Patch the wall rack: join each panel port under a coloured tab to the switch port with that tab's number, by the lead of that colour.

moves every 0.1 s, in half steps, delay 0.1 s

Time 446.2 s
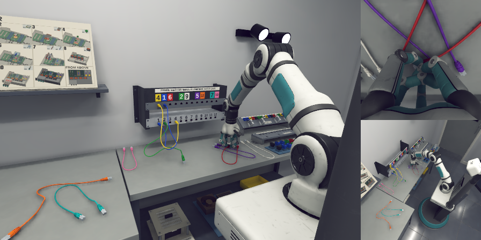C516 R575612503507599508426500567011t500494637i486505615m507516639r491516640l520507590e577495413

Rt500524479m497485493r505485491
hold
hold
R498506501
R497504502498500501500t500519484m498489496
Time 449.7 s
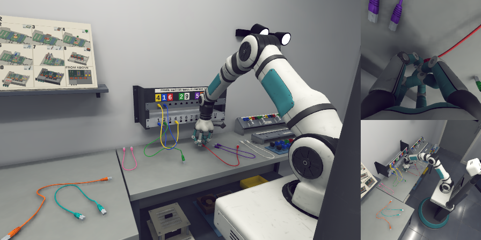C516 R533606492497600505413500450013t500495639i486505615m508518642r491517641l520507590e562491406

R501524497500498500500
R502522499
R502514499
hold
hold
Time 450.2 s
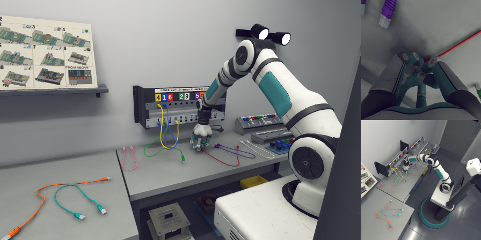C516 R532612491498600505416500446012t500496639i486505615m508518642r491517641l520507590e561493408

Rt500491502m500498502r498501502
Rt500489503m500492501r501494501
Rt500489502m501491500r501492500
Rt500489502m502490500r501492500
Rt500489501m501492500r502493500
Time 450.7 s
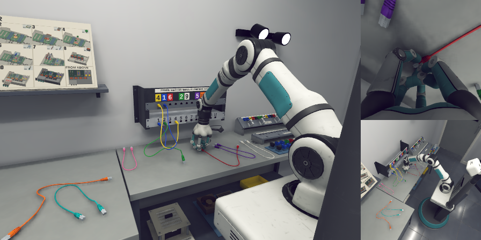C516 R532612491497600505416500446015t500488641i486505615m508514643r491514642l520507590e561493407

Rt500489501m500497501r502497501
Rt500497500m499505504r500504503
Rt500503500m500515505r499507502
Rt500505501m499516505r498506502
Rt500503502m498515503r498505501
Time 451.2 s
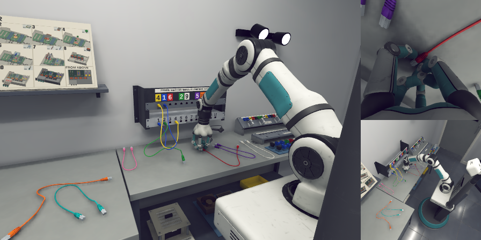C516 R532612491498600505416500446015t500475642i486505615m508507643r492510643l520507590e561493407

Rt500500502m498514502
Rm501512502r500501500
Rm506510504
Rm511505504
R501500497m513500505
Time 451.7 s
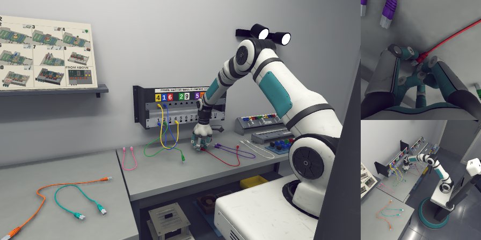C516 R532611492498600505416500446024t500479644i486505615m504520644r490515645l520507590e561493407

Rm511497504
R502498496m509494502
R503492498m507492501
R503482498m503493500
R507470496501498502500m496498499r500499500
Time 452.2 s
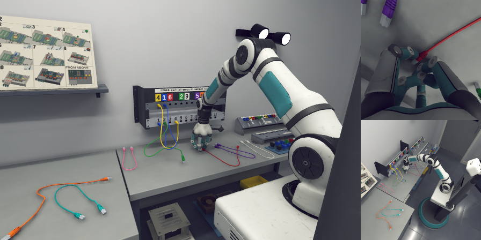C516 R532610491498600504416500446024t500478644i486505615m515513646r490515645l520507590e561493407

R513462491501496502500t500500501m494502500r500499501
R526460482504492502500m495503500
R538462474505490504500r500499501
R545464470506488506500m498501500r500499501
R545464470506486506500r500499501
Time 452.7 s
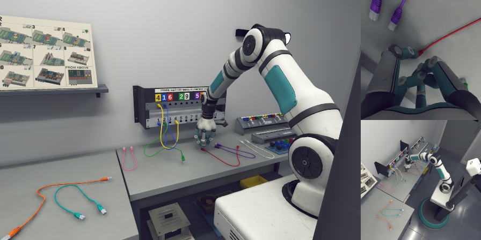C516 R537602488495600507418500442021t500478645i486505615m511513646r490514646l520507590e565485401

R545464470505486504500
R545464470505486504500t500500499
R545466470506486506500
R542468469506488506500
R528478481
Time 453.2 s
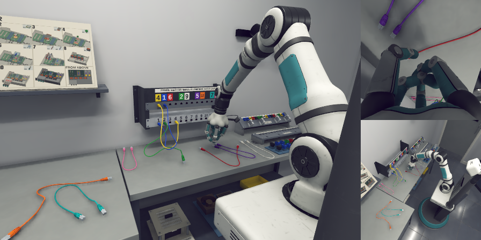C516 R548593481489599512427500432020t500478644i486505615m509514646r490514647l520507590e573475390

R510490493500498500500
hold
hold
hold
hold
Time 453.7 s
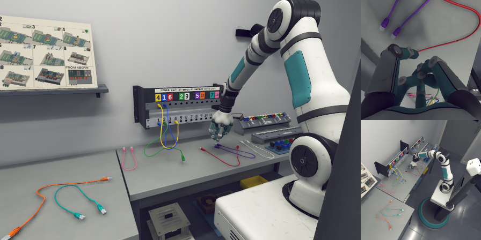C516 R552590479488598512429500430020t500478644i486505615m509514646r490514647l520507590e575473386

Rt500513489i536488531m497495490r503495489l467489550
Rt500509489i597468533m498497487r502497487l405468560
Rt500502491i616463513m501501488r499501488l370457534
Rt500494496i591471490m504505494r495507497
Ri546486481m504505498r497505498
Rt500496499i515495491r498503499
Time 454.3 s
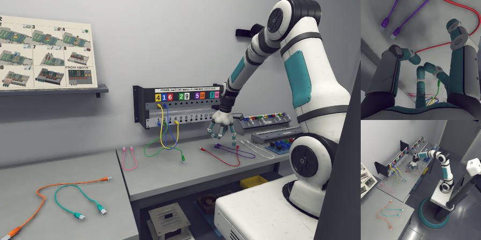C516 R552590478488599512429500430014t500485634i590470645m509512633r491512634l409470645e575473386

Ri511497491l492497493
hold
Ri506498494
hold
hold
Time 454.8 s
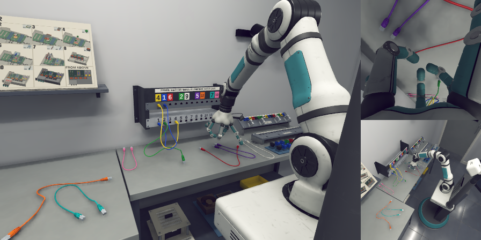C516 R552590478488598512429500430022t500481633i611464630m511515633r489515633l388463630e575473386

Ri495502504l501501501
Ri483505512l514505511
Rl516505512
Rl518506512
Rl519506510
Rl519506509
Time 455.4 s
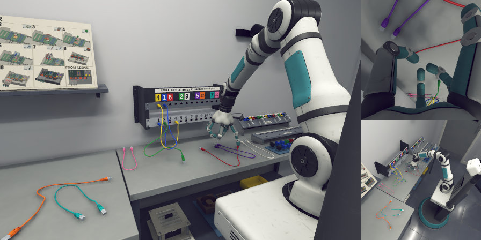C516 R552590478488598512429500430022t500481633i597468640m511515633r489515633l402468641e575473386

Rl520506508
Rl520507506
Rl521507505
Rl521507503
Rl521507502
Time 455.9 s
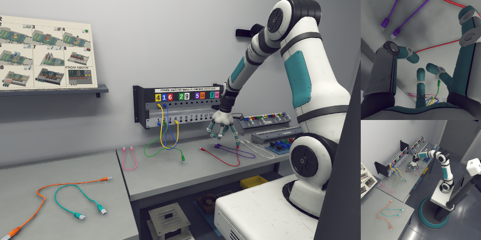C516 R552590478488598512429500430022t500481633i596469641m511515633r489515633l431478652e575473386

Rl521507500
Ri494502504l521507499
Ri487505506l520507497
Ri480507508l520506496
Ri480507507l520506494
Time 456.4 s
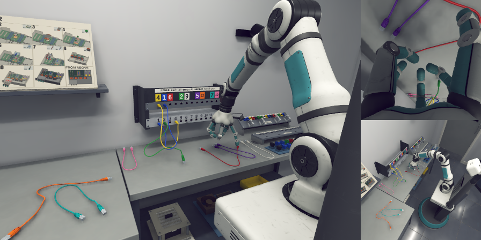C516 R552590478488598512429500430022t500481633i591470644m511515633r489515633l462488653e575473386

Ri480506505l519506493
Ri480507504l518506492
Ri479507502l517506490
Ri480507501l517506489
Ri480506499l516505488
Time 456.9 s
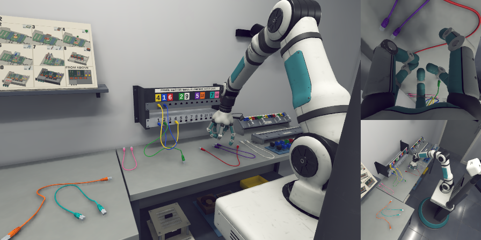C516 R552590478488598512429500430022t500481633i564480652m511515633r489515633l488496644e575473386

Ri480506498l515505487
Ri480506496l514504486
Ri481506495l513504485
Ri481506494l512504485
R504500502i482506492l509503486
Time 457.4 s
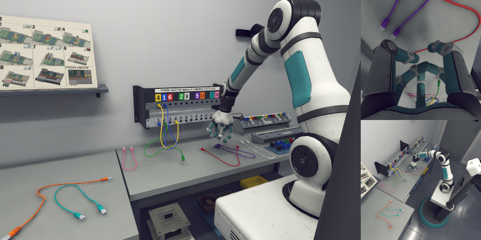C516 R552590478488598512429500430022t500481633i531490649m511516633r489515633l512503624e575473386

R507502522501496502500i483506491l505502489
R509504542502492503500i483505490l502501492
R510506554502490503500i484505489l501501493
R511506555503490501500i485505488l500500493
R511506553503492501500i486505487l500500493
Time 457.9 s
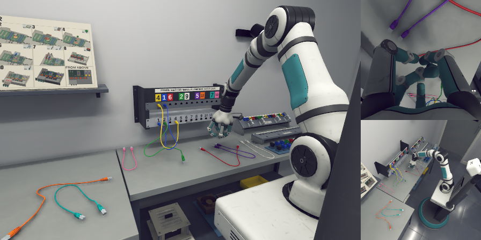C516 R553591486486598513432500427022t500481632i505498636m511516633r489515633l521507607e575476392

R509504549502492503500i487504486l500500493
R506502530i488504485l499500493
R504500509i489504485l499500494
R502498499i491503485l499499496
hold
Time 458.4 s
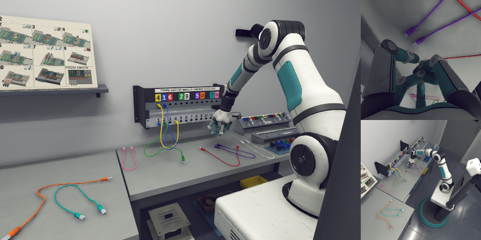C516 R554593496484598513436500423022t500481633i488504619m511516633r489515633l521507594e576482399

hold
Ri495502491
hold
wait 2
R511514512
R520532525502498499500
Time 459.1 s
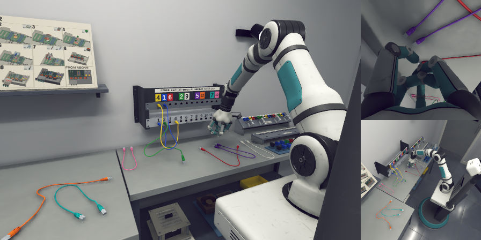C516 R555593497484598513436500423022t500481633i486504615m511516633r489515633l521507590e576482399

R524542532
R523538530
R522536529
R520536525
R513534520
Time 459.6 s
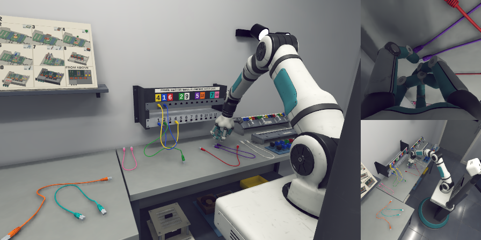C516 R560603505484598513437500422022t500481633i486504615m511516633r489515633l521507590e577490408

R505530514
R498526508
R495522503
R498518501
R500512500
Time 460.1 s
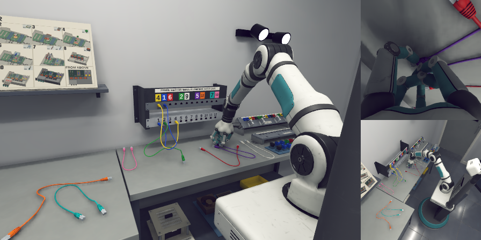C516 R561611508484598513437500422022t500481633i486504615m511516633r489515633l521507590e578496413

R502508499
R501508497
R501506497
R501506497
R499506496
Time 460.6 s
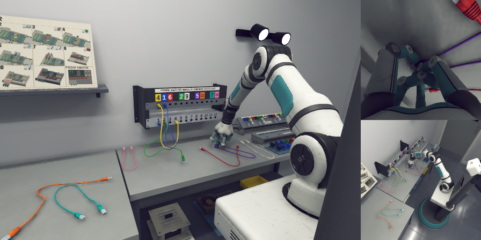C516 R561613508484598514437501422022t500481633i486504615m511516633r489515631l521507590e577497414

R497504492
R497504492
hold
hold
hold
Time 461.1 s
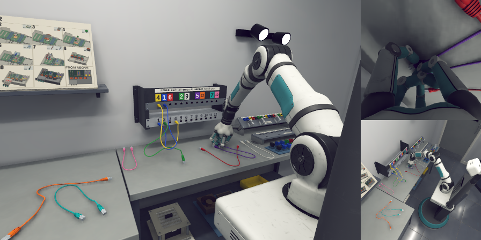C516 R560613508484598514437501422021t500481633i486504615m511515633r489513631l521507590e577497414

hold
R501504497
R501506497
hold
hold
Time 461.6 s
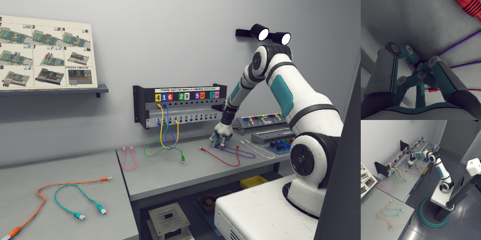C516 R560614508484598514437501422021t500481633i486504615m511515633r489513630l521507590e577497414

hold
Rt500508504m495493501r506494501
Rt500513505
Rt500518497m495493501r506494501
Rt500524484m494492498r507494501
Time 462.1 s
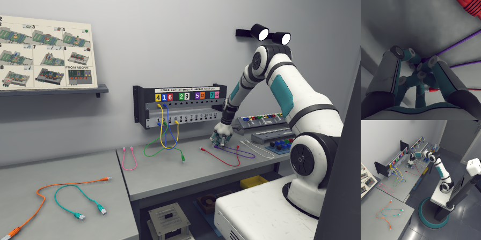C516 R560613508484598514437501422010t500488638i486504615m508510634r491510631l521507590e577497414

R499512496498498501500t500525481m493491496r506493500
Rt500525481m493491495r506493500
Rt500525480m493489492
Rt500525480r504494499
Rt500525480
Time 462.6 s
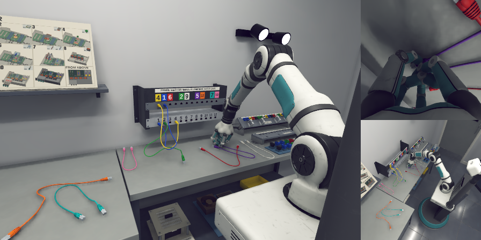C516 R560612508483598514437501422007t500492640i486504615m506510638r492513634l521507590e578497414

hold
hold
R495520489496500498500
R494520487t500520483r503496499
R491522487
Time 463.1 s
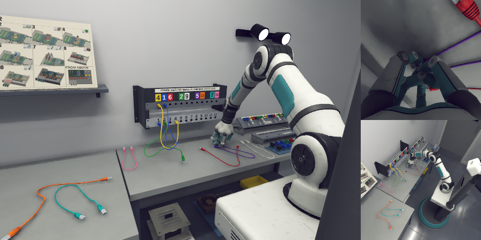C516 R561612508484598514437501422007t500493641i486504615m506511638r492513634l521507590e578497414

R490522485r503496499
R492518484494498499500
R493512483
R496504483
R499496484
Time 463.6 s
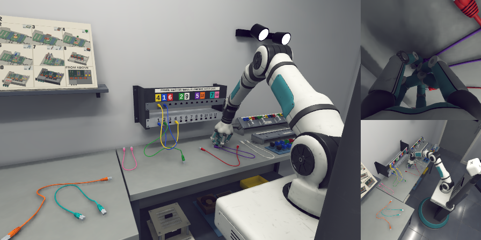C516 R560612507484598513437500422007t500494641i486504615m505511638r491514634l521507590e577496413

R501488487
R504482492t500516485
Rt500514487m493487489
Rm495491493r501495498
Rt500515488r501496499
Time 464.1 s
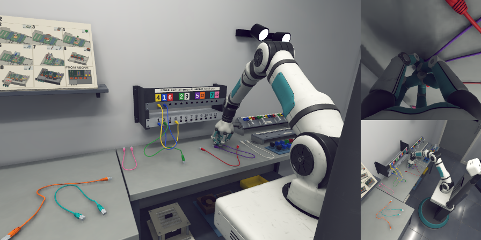C516 R560610505484598512438499422005t500497638i486504615m505511638r493514636l521507590e577494412

hold
R504496499500502500500t500514488m495490492
R520494508500512500500
R537492519500522500500
R546492522499528498500
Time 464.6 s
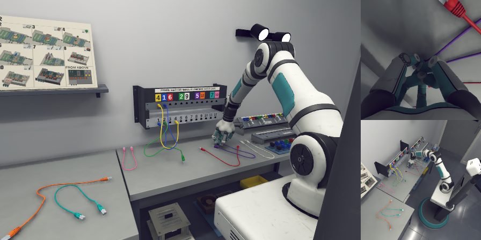C516 R563609507485598512433499426005t500499638i486504615m505512639r493515636l521507590e578494412

R546492522499530498500
R546492522499528498500
R548492521501528497500
R546494517501528497500
R544494516499526498500
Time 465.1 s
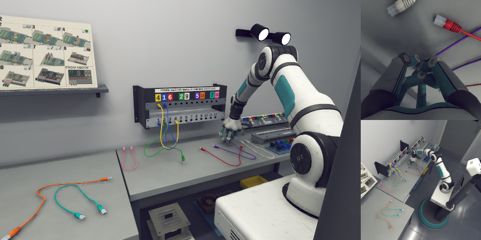C516 R575607513490598515416500446004t500499638i486504615m505512639r493515636l521507590e582497414

R547494512500524500500
R546494510500524500500
R545494506500524500500
R545494506502522499500
R544494504502522499500
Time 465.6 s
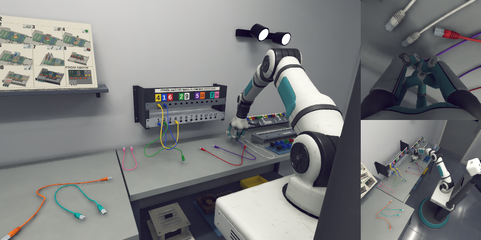C516 R588606517494598516406500466005t500499638i486504615m505512639r493515636l521507590e587499415

R544492501500522500500
R540484492500518500500
R534474479500514500500
R526464470500510500500
R518460466
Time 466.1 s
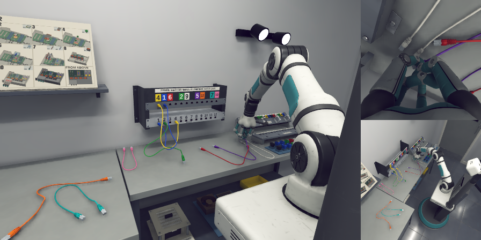C516 R598602515497598517402500482005t500499638i486504615m505512639r493515636l521507590e590497413

R515460465499502498500
R514464467499504498500
R509476477
hold
hold
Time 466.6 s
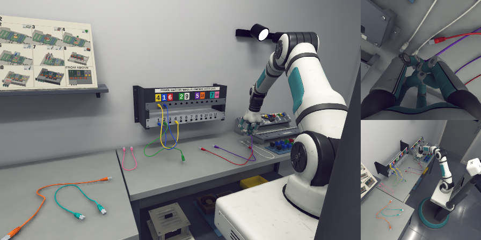C516 R602594508498598517401500485004t500499638i486504615m505512639r493515636l521507590e591488406

hold
hold
hold
hold
R479510505503494501500
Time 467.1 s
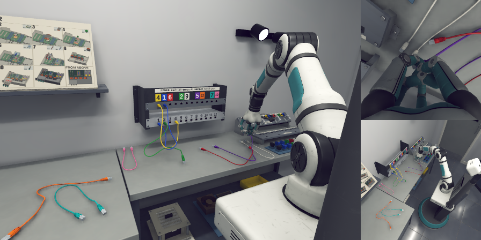C516 R602595508498599517401500485005t500499638i486504615m505512639r493515636l521507590e591488406

R458522509504488502500
R446526510504484502500
R446524510506484501500
R446520505506484501500
R445516504506482501500
